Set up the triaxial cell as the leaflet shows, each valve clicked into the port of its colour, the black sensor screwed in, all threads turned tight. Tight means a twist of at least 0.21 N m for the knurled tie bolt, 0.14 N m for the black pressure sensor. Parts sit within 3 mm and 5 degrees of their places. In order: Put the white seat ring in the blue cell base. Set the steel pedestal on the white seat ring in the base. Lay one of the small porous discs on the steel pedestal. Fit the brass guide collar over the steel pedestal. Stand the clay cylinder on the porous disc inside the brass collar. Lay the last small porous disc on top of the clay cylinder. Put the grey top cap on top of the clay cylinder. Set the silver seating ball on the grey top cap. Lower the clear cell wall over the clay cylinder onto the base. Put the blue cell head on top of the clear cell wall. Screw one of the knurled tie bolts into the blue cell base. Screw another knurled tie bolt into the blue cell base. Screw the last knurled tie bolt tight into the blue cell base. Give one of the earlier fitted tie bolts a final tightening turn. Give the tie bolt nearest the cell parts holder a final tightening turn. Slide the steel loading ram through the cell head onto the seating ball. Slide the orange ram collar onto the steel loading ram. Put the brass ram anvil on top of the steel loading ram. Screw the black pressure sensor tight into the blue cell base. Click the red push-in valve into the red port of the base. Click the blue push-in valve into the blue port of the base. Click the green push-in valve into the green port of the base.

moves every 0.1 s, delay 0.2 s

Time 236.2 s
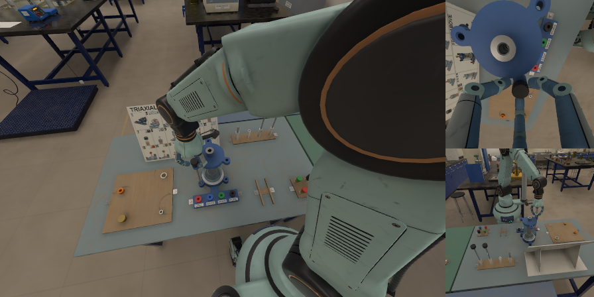C555 R474620322499600500508500400035t500475646i521513646m478513646e530511274

R501500500501467500500
R500500500501488500500
R499500500500498500500
hold
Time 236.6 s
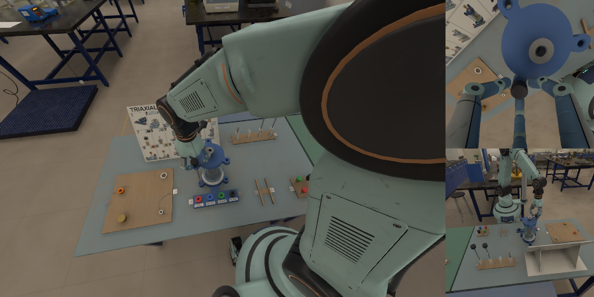C555 R474620322499600500555501417035t500475646i521513646m478513646e530511274

Rt500504500i497498500m504498500
hold
Rt500504500i497498500m504498500
Rt500504501i497498501m499500500
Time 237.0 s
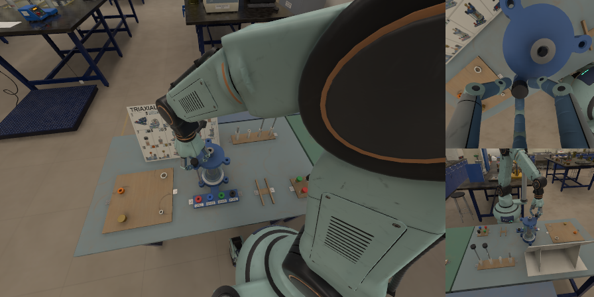C555 R474620322499600500555500417030t500477646i520511646m480512647e530511274

Rt500504501i497498501m499500500
Rt500499500i496498500
Rt500503498i495497498m507496498
Rt500509496i489493494m514492494
R500500500500504500500t500514494i484491490m518490491
